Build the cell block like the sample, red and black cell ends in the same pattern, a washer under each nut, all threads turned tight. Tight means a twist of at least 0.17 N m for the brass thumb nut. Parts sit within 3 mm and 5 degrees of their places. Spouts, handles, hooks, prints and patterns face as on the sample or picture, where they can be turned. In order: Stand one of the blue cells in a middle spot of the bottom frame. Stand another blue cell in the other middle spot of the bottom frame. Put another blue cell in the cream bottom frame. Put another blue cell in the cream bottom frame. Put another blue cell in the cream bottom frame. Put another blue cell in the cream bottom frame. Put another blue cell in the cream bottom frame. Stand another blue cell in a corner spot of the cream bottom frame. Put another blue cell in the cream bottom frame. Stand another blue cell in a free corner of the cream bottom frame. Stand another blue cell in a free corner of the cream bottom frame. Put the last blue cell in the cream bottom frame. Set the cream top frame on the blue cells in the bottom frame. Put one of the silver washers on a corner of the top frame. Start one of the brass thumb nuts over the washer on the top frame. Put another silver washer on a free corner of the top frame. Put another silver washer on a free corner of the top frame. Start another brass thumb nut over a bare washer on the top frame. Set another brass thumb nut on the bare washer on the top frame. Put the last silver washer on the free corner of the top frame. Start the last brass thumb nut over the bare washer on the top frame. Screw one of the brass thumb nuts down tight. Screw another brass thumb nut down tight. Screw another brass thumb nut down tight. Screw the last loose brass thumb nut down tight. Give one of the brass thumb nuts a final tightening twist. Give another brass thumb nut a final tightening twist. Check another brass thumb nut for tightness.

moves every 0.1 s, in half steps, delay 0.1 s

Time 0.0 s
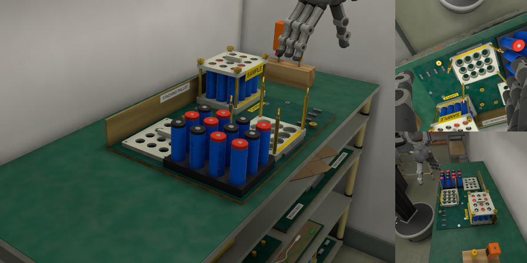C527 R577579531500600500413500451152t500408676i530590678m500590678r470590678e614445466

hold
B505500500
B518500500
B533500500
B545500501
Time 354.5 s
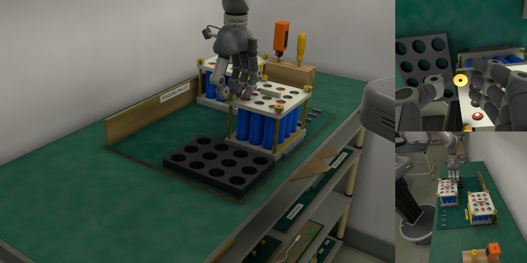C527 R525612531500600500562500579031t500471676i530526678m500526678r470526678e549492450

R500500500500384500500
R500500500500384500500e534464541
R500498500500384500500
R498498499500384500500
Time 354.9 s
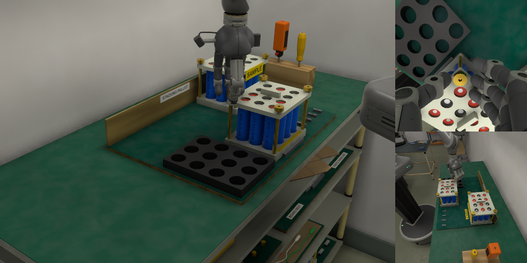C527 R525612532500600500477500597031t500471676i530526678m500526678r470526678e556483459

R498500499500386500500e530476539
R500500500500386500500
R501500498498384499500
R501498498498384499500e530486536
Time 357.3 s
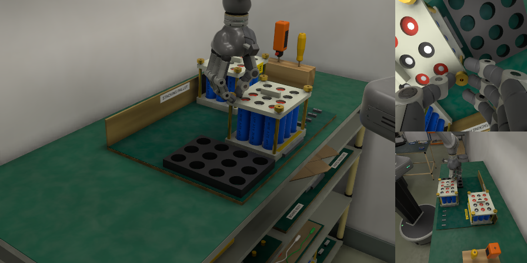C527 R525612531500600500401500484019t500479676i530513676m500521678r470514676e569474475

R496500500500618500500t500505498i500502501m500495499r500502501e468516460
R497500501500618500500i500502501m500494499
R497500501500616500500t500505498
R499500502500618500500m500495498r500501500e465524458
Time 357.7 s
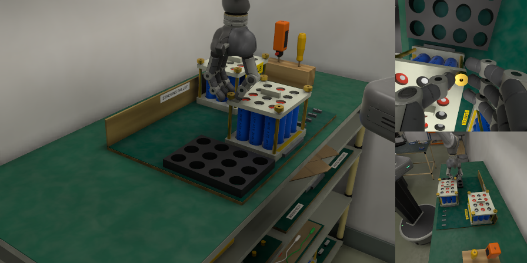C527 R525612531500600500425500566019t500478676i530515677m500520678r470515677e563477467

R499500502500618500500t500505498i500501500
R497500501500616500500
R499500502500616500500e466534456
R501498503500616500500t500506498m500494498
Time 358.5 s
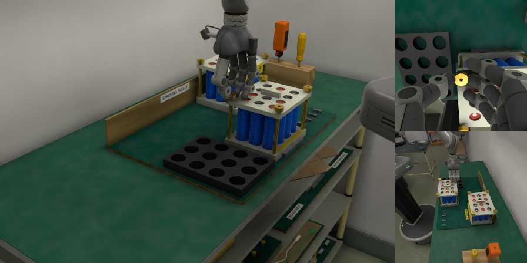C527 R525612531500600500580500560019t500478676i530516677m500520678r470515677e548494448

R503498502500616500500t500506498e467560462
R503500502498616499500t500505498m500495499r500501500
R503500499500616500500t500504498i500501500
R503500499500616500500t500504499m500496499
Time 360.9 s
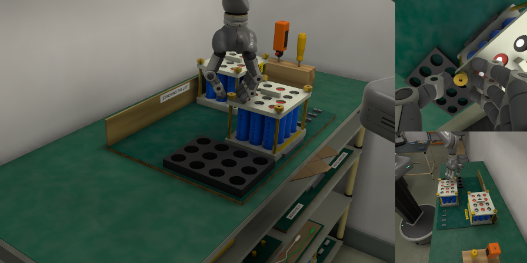C527 R525612531500600499594500535032t500472676i530526678m500527678r470526678e545498446

R500500500500384500500e531450535
R500500500502384501500
R500500500500386500500
R499498502500386500500
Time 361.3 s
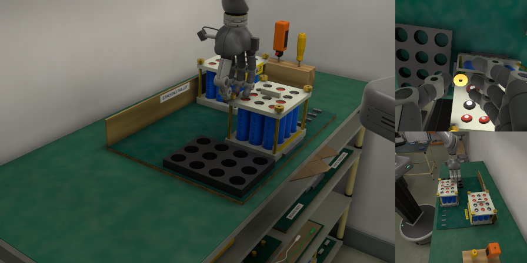C527 R525612531501600500532500595032t500472676i530526678m500527678r470526678e553487455

R499498502500384500500e534466541
R498498499500384500500
R499500497500386500500
R500500500500384500500e530476539
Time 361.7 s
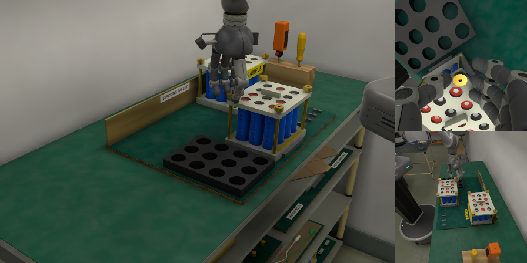C527 R524612531500600501447500585032t500472676i530526678m500527678r470526678e560479464

R500500500500384500500
R499500497498386499500
R501498498500386500500
R500498500500384500500e527486532
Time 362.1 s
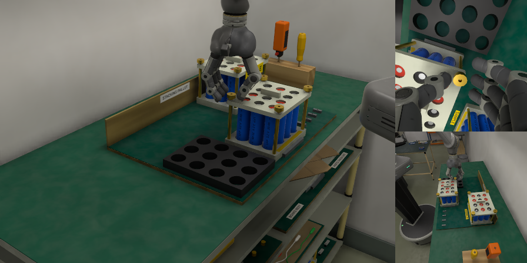C527 R524612531500600501401500513032t500472676i530526678m500527678r470526678e567475473

R501500498500384500500
R501500498500386500500
R502500501500386500500
R503500499500384500500e522494529
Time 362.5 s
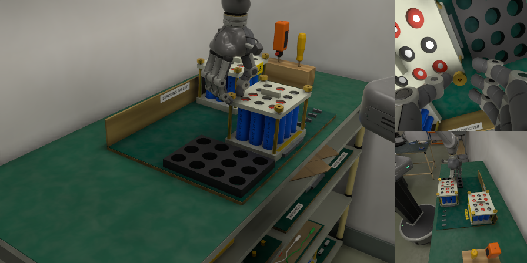C527 R525612531500600500427500432032t500472676i530526678m500527678r470526678e573473480

R501500498500384500500t500505500i500495500m500494499r500496500
R501500498500384500500
R502500501500392500500m500494500r500496500
R502500501500412500500t500499500i500496500m500495500r500496500
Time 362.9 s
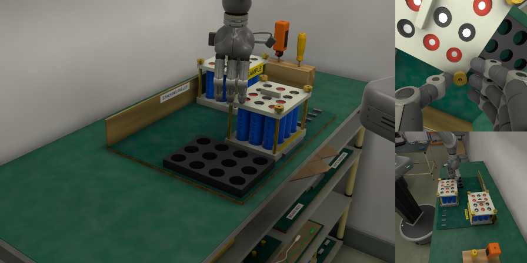C527 R525612531499600500496500400024t500475676i530522678m500522678r470523678e577472485

R500500500500444500500t500502499i500499500m500500499r500499500
R500500500500500500500t500507498i500498499m500498499r500498499e496500495
R500500500498554499500t500512496i500496498m500496498r500496498e483502481
R499500497498590499500t500512496i500495498m500495498
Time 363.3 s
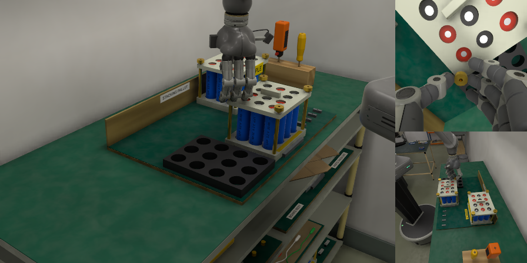C527 R525612531500600500511500401020t500478675i530519677m500521678r470519677e578472487

R499500497500610500500t500512496i500495499m500493498r500495499
R499498497500616500500
R498498496500616500500m500492498e473506463
R497500498500618500500i500498500m500491498
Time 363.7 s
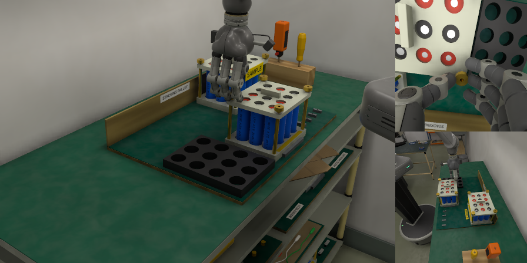C527 R525612531500600500433500426018t500480675i530514676m500521678r470515676e574473481

R497498498500618500500r500499500
R497498498500618500500t500510497
R496500500500618500500t500509497e468514460
R496500500500616500500
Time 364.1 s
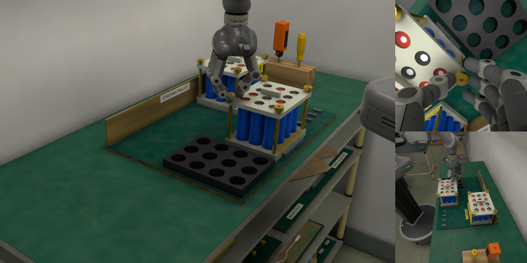C527 R525612531500600500400500506018t500479675i530513676m500521678r470514676e568475473

R496500500500616500500t500508498i500501501m500492498r500501501
R496500502500618500500t500507498m500493498e466520459
R496500502500618500500i500502500
R497500501500618500500t500506498i500502500m500495498r500501500
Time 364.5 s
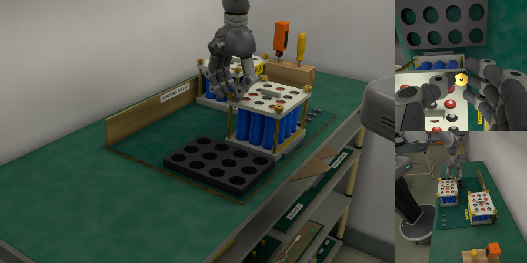C527 R525612531500600500441501581018t500479676i530514677m500520678r470515677e561479465

R499500502502618501500t500505498r500502500e464530455
R501500503501616498500
R499500502501616498500
R501500503500618500500t500506498m500494498e464544455
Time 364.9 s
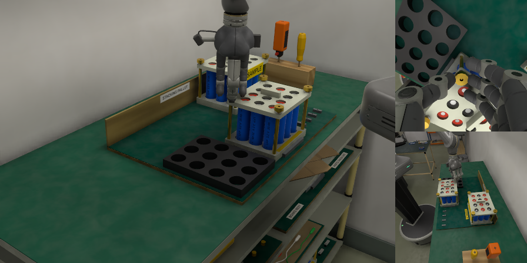C527 R525612531501600500526500597019t500479675i530516677m500521678r470517677e553486456

R502500501502616501500t500507498i500499500m500493498r500499500
R502500501502616501500t500508497
R502500501500616500500
R503500502500616500500r500499500e465560461
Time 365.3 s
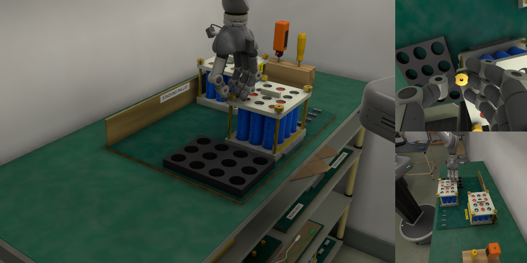C527 R525612531500600500591500540018t500479675i530515677m500521678r470516677e546496446

R503500499500616500500t500507498
R503500499500616500500
R503500499498616499500t500506498
R503500499498616499500i500501500m500494498e474570473
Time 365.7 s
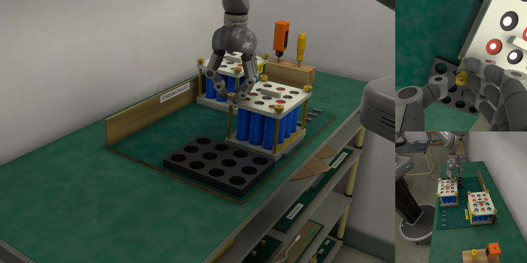C527 R525611531500600500589500455019t500479676i530515677m500521678r470516677e540510439

R501500498500610500500t500504499m500496499
R502500497500590500500t500501500i500501500m500499500
R501500498500562500500t500499500m500501500r500501500
R501500498498532499500t500498500i500502500m500503500r500503500
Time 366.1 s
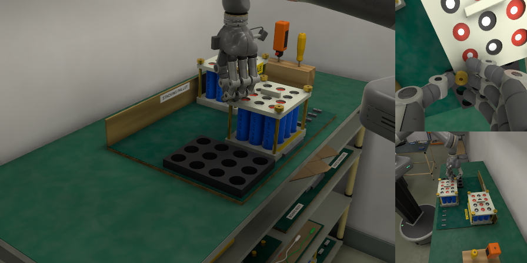C527 R525611531500600500541501409020t500477676i530516677m500521678r470516677e536522435

Rt500497500i500504500m500504500r500505500
Rt500495499i500507500m500505499r500507500
Rt500495499i500508501m500503500r500507501
hold
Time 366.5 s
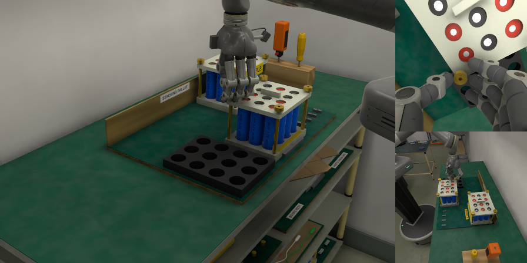C527 R525611531500600500537500407029t500473676i530521677m500526678r470522677e536522435

Rt500499500i500504501r500504501
R502500501500492500500
R502500501500468500500
R502500501500440500500i500501500
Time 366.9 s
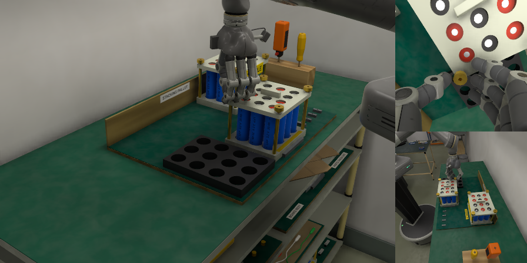C527 R525612531500600500547500412031t500472676i530525678m500526678r470525678e536520435

R502500501500410500500
R502500501500392500500e520440521
R500498500500386500500
R500498500500384500500
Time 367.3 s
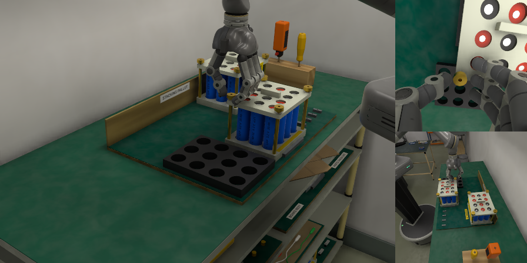C527 R525612531500600500595499469031t500472676i530526678m500526678r470526678e540508440

R499498502500384500500e528440531
R501498503499384502500
R501500503500384500500
R500500500500386500500e531450535
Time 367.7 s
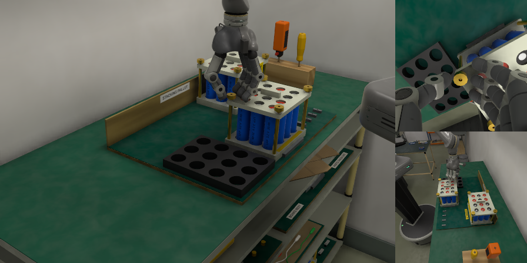C527 R525612532501600500584500554031t500472676i530526678m500526678r470526678e547494448

R498498499500386500500
R498498499500384500500
R499498502500384500500e534460541
R499500502500386500500
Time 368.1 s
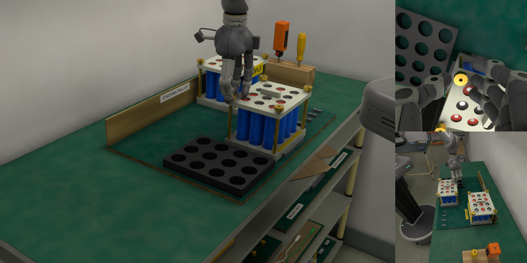C527 R525611532501600500511500599031t500472676i530526678m500526678r470526678e555485457

R498500499499386502500
R500500500499384502500e532472540
R502498501500384500500
R499500497501384498500
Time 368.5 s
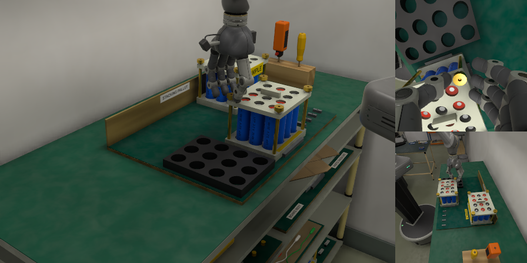C527 R525612532500600500430500572031t500472676i530526678m500526678r470526678e562478466

R499500497500384500500
R501498498500386500500
R502498501500386500500e527486532
R501500498500386500500t500504500i500496500m500495500r500496500
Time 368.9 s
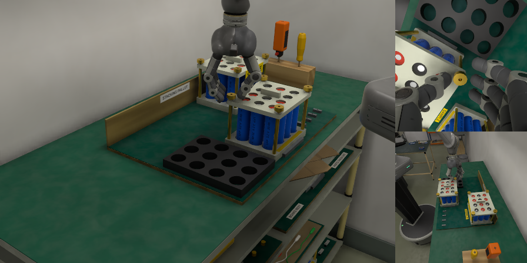C527 R525611531500600501400500492031t500472676i530526678m500526678r470526678e569474474

R501500498500384500500
R502500501500390500500t500504500i500496500m500495500r500495500
R502500501500412500500t500504500i500496500m500495500r500495500e516496524
R498500499500446500500t500499500i500501500m500499500r500501500
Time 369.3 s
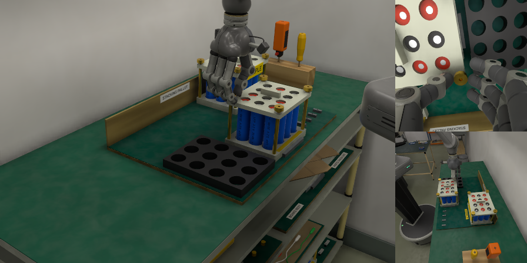C527 R525611531499600500436500423022t500476676i530522678m500521678r470521678e574472481

R499500497498500499500t500504499i500499500m500497499r500499500
R500500500500552500500t500509497i500497499m500495498r500497499
R500500500500590500500t500514495i500494498m500493497r500494498
R498500499500608500500t500512496e474510466
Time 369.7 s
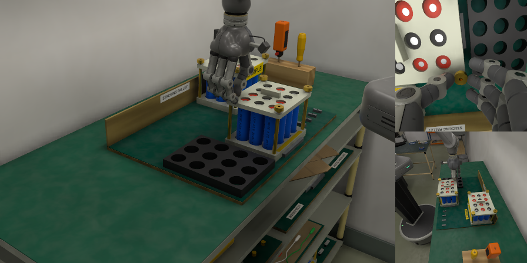C527 R525612531500600500417500444019t500478675i530519677m500520678r470518677e572473479

R498500499500616500500t500511496i500495499m500492498r500496499
R498498499500618500500
R498500499500616500500r500498500e470514461
R497500501500616500500m500491497
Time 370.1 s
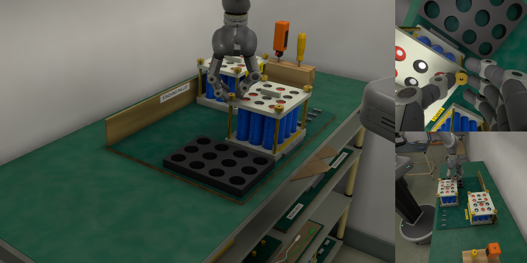C527 R525612531500600500404500528018t500479675i530514676m500520678r470515676e566476471

R497500501500618500500t500510497
R497500501500618500500t500509497e465524458
R497498501500616500500
R497500501502616501500t500508497i500501500
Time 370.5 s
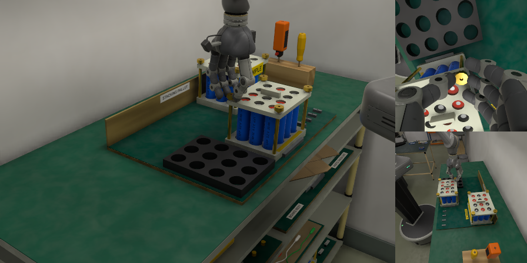C527 R525611531501600500461501592018t500479675i530514676m500520678r470514676e559480463

R499500502502618501500t500508498m500492498e464536455
R499500502500618500500t500507498r500501501
R499500502500616500500
R501500503500616500500e463548457
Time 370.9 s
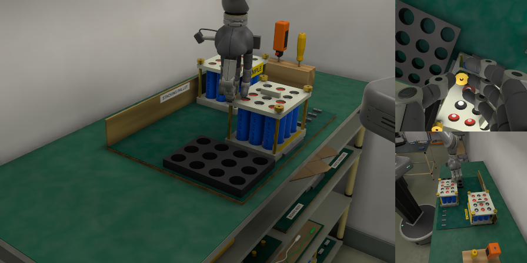C527 R525612531500600500547500588018t500479675i530515676m500520678r470515677e552488453

R501500503500616500500t500506498i500501501m500492498
R501500503500616500500t500505498m500493498r500501500
R502500501500618500500t500505499m500494498
R502500501501616498500t500504499i500501500e468564460
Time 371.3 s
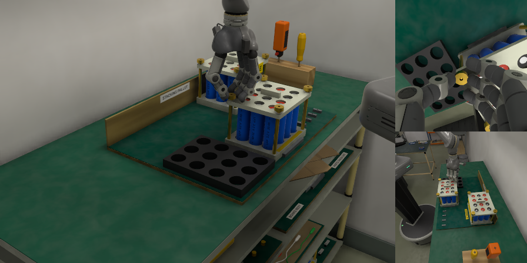C527 R525611531500600499595500531018t500479675i530516677m500520679r470515677e546496447

R502500501501616498500r500501500
R502500501500616500500i500501500
R503500499500616500500
R503502499500610500500t500503499m500496499e477570477
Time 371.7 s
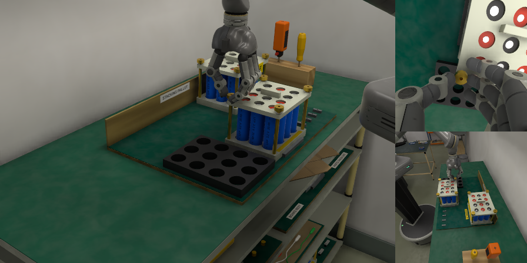C527 R525611531500600500577500437018t500478676i530517677m500520678r470516677e538513438

R501502498500590500500t500501500m500499500
R503502499500564500500t500499500i500501500m500501500r500501500
R503502502500534500500t500498500i500503500m500503500r500502500
Rt500497500i500504500m500504500r500504500
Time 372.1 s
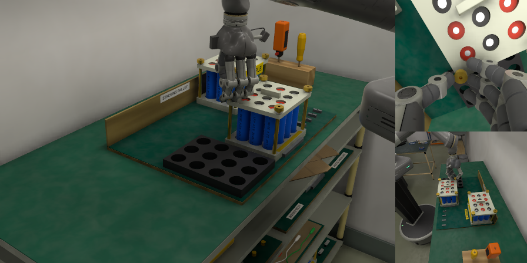C527 R525611531500600500537501407022t500476676i530518677m500521679r470517677e536523434

Rt500495499i500506500m500506499r500507500
R501500498t500495500i500506501m500504500r500507501
Rt500497500i500505501r500506501
hold
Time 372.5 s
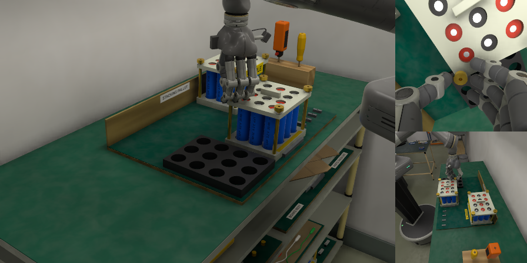C527 R525611531500600500537500407031t500472676i530524677m500526678r470524678e536523434

R503492499498490499500
R505480499498478499500i500501500
R510474494500458500500
R513476489500438500500
